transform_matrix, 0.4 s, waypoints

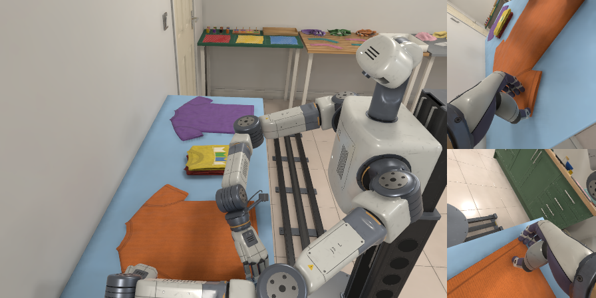R 370 203 16, 0 2 -100, -58 82 1, 38, tips 15 20 124, 21 73 125, 4 73 125, -12 74 122, -27 76 109. L 665 310 16, 20 -5 -98, 13 99 -3, 40, tips 15 -19 124, 21 -74 125, 4 -75 125, -12 -75 122, -27 -77 109. Base. Camera 426 797 816, 5 -83 -55, -100 -6 1
right matrix: -0.817 -0.576 -0.001 0.370 -0.576 0.817 0.017 0.203 -0.009 0.014 -1.000 0.016; gripper: 0.038; thumb: 0.015 0.020 0.124; index: 0.021 0.073 0.125; middle: 0.004 0.073 0.125; ring: -0.012 0.074 0.122; little: -0.027 0.076 0.109
left matrix: -0.970 0.134 0.201 0.665 0.126 0.991 -0.054 0.310 -0.207 -0.027 -0.978 0.016; gripper: 0.040; thumb: 0.015 -0.019 0.124; index: 0.021 -0.074 0.125; middle: 0.004 -0.075 0.125; ring: -0.012 -0.075 0.122; little: -0.027 -0.077 0.109
base: 0.000 0.000 0.000

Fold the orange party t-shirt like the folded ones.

right matrix: -0.817 -0.577 -0.004 0.372 -0.577 0.817 0.017 0.201 -0.006 0.016 -1.000 0.014; gripper: 0.019; thumb: 0.016 0.037 0.121; index: 0.021 0.065 0.124; middle: 0.004 0.069 0.124; ring: -0.012 0.068 0.122; little: -0.027 0.070 0.109
left matrix: -0.971 0.135 0.198 0.665 0.127 0.990 -0.054 0.308 -0.204 -0.027 -0.979 0.015; gripper: 0.017; thumb: 0.017 -0.038 0.121; index: 0.020 -0.063 0.123; middle: 0.004 -0.070 0.124; ring: -0.012 -0.069 0.122; little: -0.027 -0.070 0.109
